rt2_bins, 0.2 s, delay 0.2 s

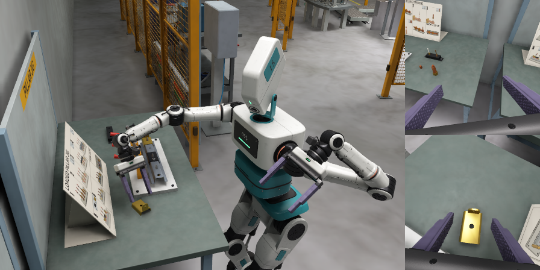R 599 -103 76, -14 50 -86, 96 27 0, 80. L 264 416 349, 80 5 -60, 20 -96 19, 128. Base. Camera 899 1220 1130, -36 -80 -49, -91 41 1

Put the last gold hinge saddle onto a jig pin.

0 129 126 111 128 128 128 95 128 128 128 128 128 128 0 128 128 128
